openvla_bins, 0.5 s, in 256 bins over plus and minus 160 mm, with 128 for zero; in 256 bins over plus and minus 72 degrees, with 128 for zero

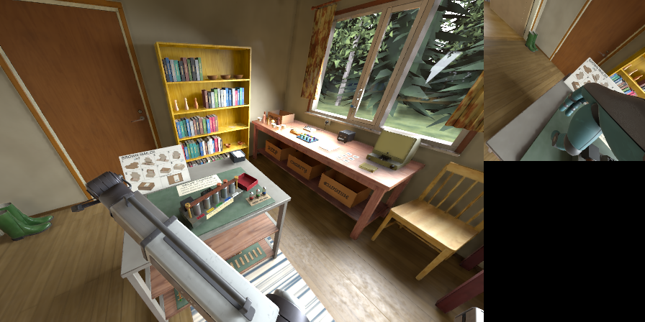R -495 208 658, 0 86 51, -63 -40 67, 38, tips 15 19 122, 23 73 123, 6 72 122, -8 31 77, -18 32 70. Base. Camera 797, 0 -86 -51

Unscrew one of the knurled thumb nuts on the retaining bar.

132 128 131 128 128 128 94 128 132 128 128 127 128 128 127 128 128 128 128 128 128 128 128 128 128
